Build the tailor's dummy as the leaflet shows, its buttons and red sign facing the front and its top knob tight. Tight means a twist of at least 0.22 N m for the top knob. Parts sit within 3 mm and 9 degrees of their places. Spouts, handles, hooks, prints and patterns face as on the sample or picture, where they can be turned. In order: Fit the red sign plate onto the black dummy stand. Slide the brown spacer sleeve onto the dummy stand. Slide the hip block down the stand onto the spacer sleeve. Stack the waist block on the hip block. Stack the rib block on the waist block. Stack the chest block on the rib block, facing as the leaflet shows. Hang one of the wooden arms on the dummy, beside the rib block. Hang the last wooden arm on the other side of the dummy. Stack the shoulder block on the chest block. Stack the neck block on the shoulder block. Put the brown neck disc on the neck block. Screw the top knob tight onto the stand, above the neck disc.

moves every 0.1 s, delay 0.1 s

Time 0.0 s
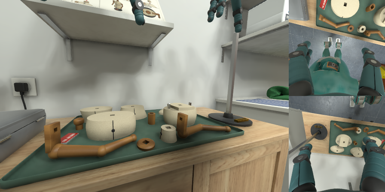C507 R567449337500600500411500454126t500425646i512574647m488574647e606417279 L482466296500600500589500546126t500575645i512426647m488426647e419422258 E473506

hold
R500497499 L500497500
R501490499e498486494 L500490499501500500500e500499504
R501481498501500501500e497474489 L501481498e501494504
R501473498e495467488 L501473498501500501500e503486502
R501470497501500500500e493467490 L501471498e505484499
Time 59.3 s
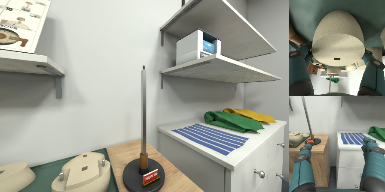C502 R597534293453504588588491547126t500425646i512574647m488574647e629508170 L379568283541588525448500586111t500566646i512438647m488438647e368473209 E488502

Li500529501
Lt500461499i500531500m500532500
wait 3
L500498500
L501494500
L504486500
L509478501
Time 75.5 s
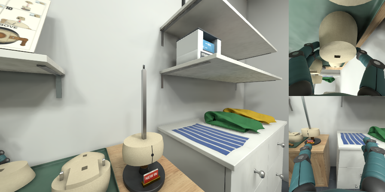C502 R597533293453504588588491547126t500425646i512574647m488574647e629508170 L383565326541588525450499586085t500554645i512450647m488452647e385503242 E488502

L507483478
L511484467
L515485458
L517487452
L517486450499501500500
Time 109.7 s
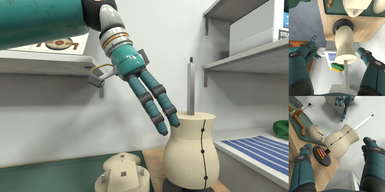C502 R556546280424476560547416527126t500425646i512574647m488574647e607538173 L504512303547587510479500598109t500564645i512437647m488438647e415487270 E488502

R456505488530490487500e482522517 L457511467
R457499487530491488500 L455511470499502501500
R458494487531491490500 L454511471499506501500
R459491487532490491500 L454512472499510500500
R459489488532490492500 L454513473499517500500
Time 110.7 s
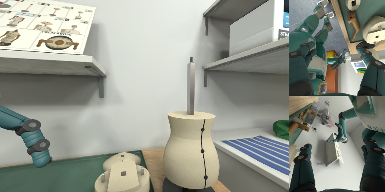C502 R510540265405470492528431433126t500425646i512574647m488574647e591558197 L456525271546588486527501596109t500563645i512437647m488438647e377496233 E488502

R458489487532489500500 L454512474500518501500
R458489488532489501500 L454511474500513500500
R457488488532489501500 L458510476500510500500
R457488487532488502500e473504546 L464508480499508501500
R458488487531487503500e468501548 L475505486499506501500
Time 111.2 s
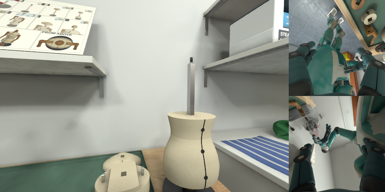C502 R487534257411484458544480413126t500425646i512574647m488574647e582563219 L432531258541588475552500585109t500563645i512437647m488438647e369492212 E488502

R459489488530486504500e468496550 L485503491500504501500
R465490491530486504500e469491551 L493502496
R471491493530485505500
R481494496530484505500
R489495500529483505500
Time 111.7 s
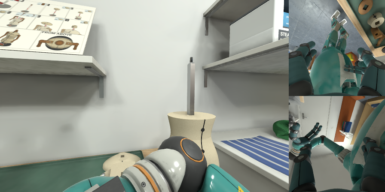C502 R468529250427508433566532432126t500425646i512574647m488574647e564560245 L426532254539588473556501583109t500563645i512437647m488438647e367489205 E488502

R494497502528483506500
R496498502528482506500
R497498502527480506500e478474535
R496497502526479505500
R496497502526478505500e483464539
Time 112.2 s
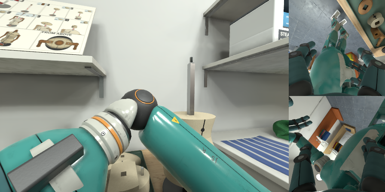C502 R466529251450539423575563483126t500425646i512574647m488574647e554548268 L426532254539588473556501583109t500563645i512437647m488438647e367489205 E488502

R496497502525478505500e489456543
R497498502524477504500e487453539
R497497501524476503500e484450533
R496498501523475502500e481447529
R497499503521475501500e480447523
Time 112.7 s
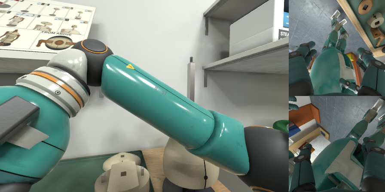C502 R465528252478570432564563545126t500425646i512574647m488574647e545525288 L426532254539588473556501583109t500563645i512437647m488438647e367489205 E488502

R500502511519476500500e483448518
R503505521518477499500e489448515
R507509533516479498500e495453512
R509513541513481498500e499462509
R511515547512482498500e501466507
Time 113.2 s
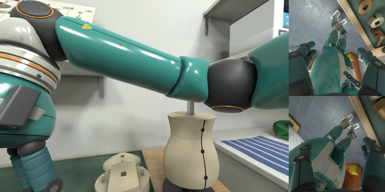C502 R467532264504589455536540584126t500425646i512574647m488574647e537497297 L426532254539588473556501583109t500563645i512437647m488438647e367489205 E488502

R512516549512482497500e499472504
R512516550512483496500e496474501
R512516550512483495500e494481499
R513516550512483494500e493488498
R513518549512483493500
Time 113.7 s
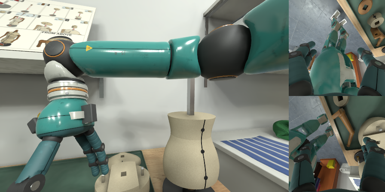C502 R474540291522595479508519598126t500425646i512574647m488574647e536483299 L426532254539588473556501583109t500563645i512437647m488438647e367489205 E488502

R512517549512483493500
R511517546510484492500
R509517538509487493500
R507516529507490495500
R504512518504493497500
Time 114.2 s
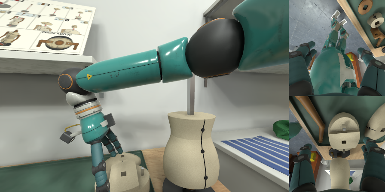C502 R480550317537593506481502598126t500425646i512574647m488574647e530482296 L426532254539588473556501583109t500563645i512437647m488438647e367489205 E488502

R502508509
R501504502501499500500
R500502500
hold
hold
hold
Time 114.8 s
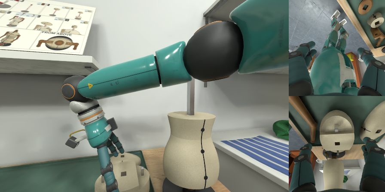C502 R481552319538592509478500598126t500425646i512574647m488574647e530483296 L426532254539588473556501583109t500563645i512437647m488438647e367489205 E488502

hold
hold
R500499499
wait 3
R500504500t500505500i500495500m500495500
R499510501501500499500
R499518501i500496500m500495500
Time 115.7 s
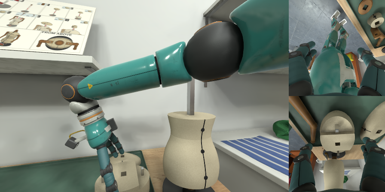C502 R481553319538592509478500598126t500427646i512571647m488571647e530483296 L426532254539588473556501583109t500563645i512437647m488438647e367489205 E488502

R498523500t500503500i500496500m500496500
R499525500500500499500t500503500i500496500m500496500
R500521500t500503500i500496500m500496500
R500514500t500503500i500496500m500496500
R500508500t500503500i500496500m500496500
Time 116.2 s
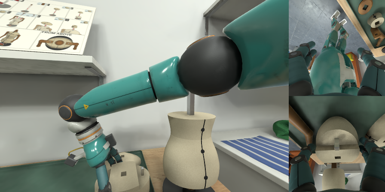C502 R480564319540591509478500598115t500433646i512565647m488564647e527490294 L426532254539588473556501583109t500563645i512437647m488438647e367489205 E488502

Rt500503500i500496500m500496500
R500501500t500503500i500496500m500496500
Rt500503500i500496500m500501500
Ri500496500
Rt500500499i500501500m500499500
Rt500513502i500490501m500488501
Rt500528501i500479501m500477501
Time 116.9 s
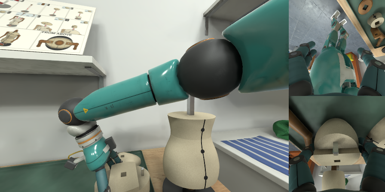C502 R480566319539591509478500598105t500437646i512559647m488560647e526491293 L426532254539588473556501583109t500563645i512437647m488438647e367489205 E488502

Rt500538499i500470500m500470500
hold
Rt500539497i500469499m500469499
R500500500
R500498500
R500494500
R499486498
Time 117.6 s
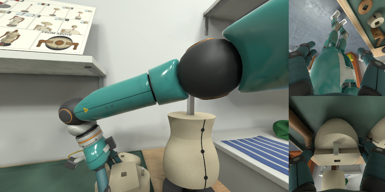C502 R480565319540591509478500598101t500440646i512558647m488559647e526490294 L426532254539588473556501583109t500563645i512437647m488438647e367489205 E488502

R498479494
R497471487
R496466480
R497463474e504474504
R499462471e504468503
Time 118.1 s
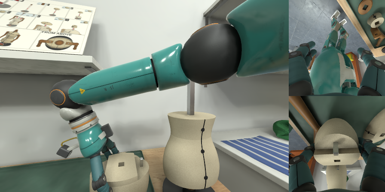C502 R479553314539591510478499598101t500440646i512558647m488559647e528483295 L426532254539588473556501583109t500563645i512437647m488438647e367489205 E488502

R506461472e508460502
R512461474e512460501
R516465479e514462500
R516471484e515468500
R513480490e512480500
